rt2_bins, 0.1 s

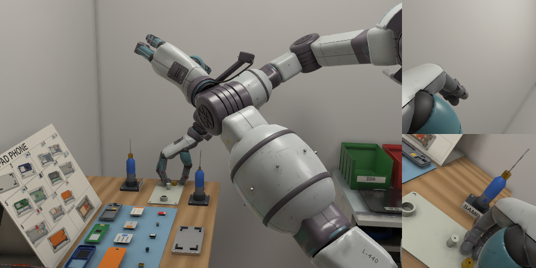R 739 -392 24, -1 0 -100, 99 16 0, 29, tips 21 33 153, 34 82 154, 9 82 154. L 633 106 516, 16 -99 0, -89 -14 -43, 119, tips 21 14 152, 30 -130 154, 6 -130 154. Base. Camera 423 1155 630, 14 -95 -27, -99 -15 2

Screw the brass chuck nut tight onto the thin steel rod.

0 128 128 128 128 128 128 202 128 130 128 128 125 128 128 126 128 128 128 128 128 128 128 0 128 128 128 128 128 128 128 128 128 128 128 128
